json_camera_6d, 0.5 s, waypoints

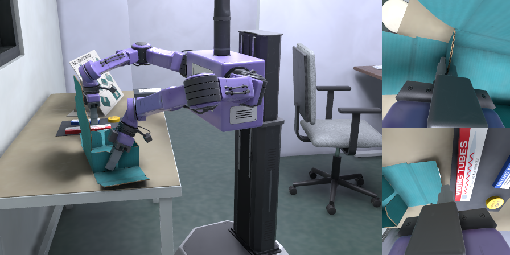R -405 -24 1801, 2 95 30, -36 -27 89, 0. L -272 126 1445, -44 89 10, -36 -28 89, 6. Base. Camera 585, -2 -95 -31
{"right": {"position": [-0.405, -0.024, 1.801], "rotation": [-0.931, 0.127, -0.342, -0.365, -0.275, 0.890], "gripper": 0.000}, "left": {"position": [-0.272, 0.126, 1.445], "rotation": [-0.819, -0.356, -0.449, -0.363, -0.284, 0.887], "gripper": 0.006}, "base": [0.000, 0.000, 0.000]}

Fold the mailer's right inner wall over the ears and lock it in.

{"right": {"position": [-0.401, 0.013, 1.805], "rotation": [-0.930, 0.128, -0.345, -0.367, -0.279, 0.887], "gripper": 0.000}, "left": {"position": [-0.272, 0.132, 1.446], "rotation": [-0.816, -0.365, -0.449, -0.363, -0.281, 0.888], "gripper": 0.001}, "base": [0.000, 0.000, 0.001]}
